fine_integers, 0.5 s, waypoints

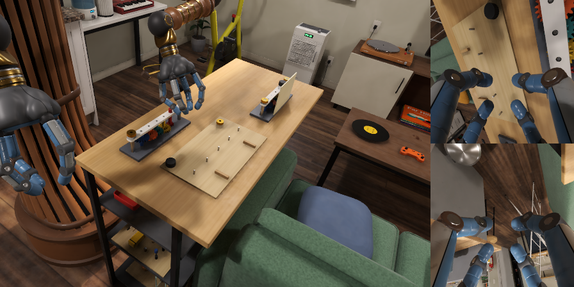R 612 -436 249, 54 -19 -82, 84 24 49, 49, tips 0 -35 179, 34 0 179, 0 34 179, -34 0 179. L 597 96 131, 52 -17 -83, -80 -42 -42, 49, tips 0 35 179, 34 0 179, 0 -34 179, -34 0 179. Camera 1039 -658 703, -30 71 -64, 88 47 11
61184,-43558,24905,16335,19644,2746,4916,0,-3458,17918,3378,-14,17902,3,3418,17897,-3420,-14,17897,59651,9575,13100,-23832,15955,-8302,4943,0,3464,17902,3428,-17,17911,3,-3439,17892,-3416,2,17920

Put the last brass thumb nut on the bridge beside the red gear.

61226,-43556,24879,16344,19644,2727,4814,0,-3454,17920,3429,-14,17939,2,3429,17940,-3432,-14,17941,66056,22275,8192,-26439,16331,-1895,4956,0,3489,17890,3487,-16,17947,3,-3444,17851,-3392,2,17953
